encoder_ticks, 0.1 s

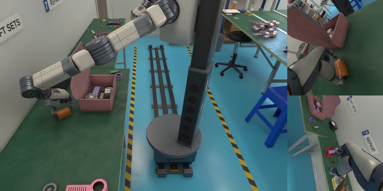R joints 53 70 -56 131 78 -49 -22, 450 -165 224, 33 5 -94, 25 96 14, 31, tips 15 15 124, 15 78 126, 6 43 74, -10 40 66, -22 39 59. L joints 51 69 -75 32 130 -96 -154, 381 638 37, 16 -6 -98, 25 97 -2, 56, tips 15 9 124, 21 -81 126, 6 -44 74, -10 -40 66, -21 -39 60. Torso joints 733. Camera -325 1088 671, 39 -70 -60, -87 -49 0
2654,2840,1407,3543,2939,1495,1799,31,15,15,124,15,78,126,6,43,74,-10,40,66,-22,39,59,2625,2836,1195,2413,3523,958,300,56,15,9,124,21,-81,126,6,-44,74,-10,-40,66,-21,-39,60,733

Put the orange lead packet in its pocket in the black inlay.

2654,2840,1407,3543,2939,1495,1799,31,15,15,124,15,78,126,6,43,74,-10,40,66,-21,39,59,2618,2819,1197,2387,3522,959,287,56,15,9,124,21,-81,126,6,-44,75,-10,-40,66,-21,-39,59,733
